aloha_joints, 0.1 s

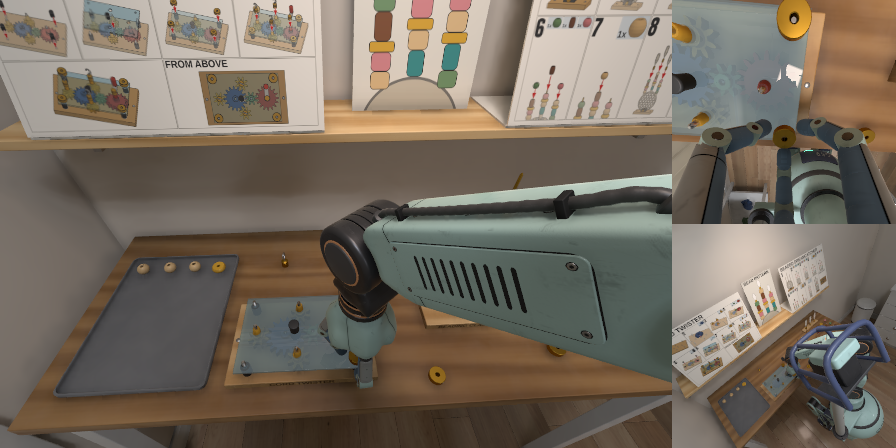R joints -32 -10 123 -10 55 153, 305 162 59, 1 0 -100, -44 -90 0, 34, tips 0 -25 146, 22 13 146, -22 13 147. Torso joints 28. Base. Head -3 42. Camera 105 206 518, 74 -4 -67, -5 -100 0
[-0.561, -0.169, 2.149, -0.167, 0.954, 2.669, 0.24, 0.000, -0.025, 0.146, 0.022, 0.013, 0.146, -0.022, 0.013, 0.147, 0.028, 0.000, 0.000, 0.000, -0.051, 0.733]

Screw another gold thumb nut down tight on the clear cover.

[-0.560, -0.168, 2.146, -0.165, 0.959, 2.156, 0.24, 0.000, -0.025, 0.146, 0.022, 0.013, 0.146, -0.022, 0.013, 0.146, 0.028, 0.000, 0.000, 0.000, -0.051, 0.733]
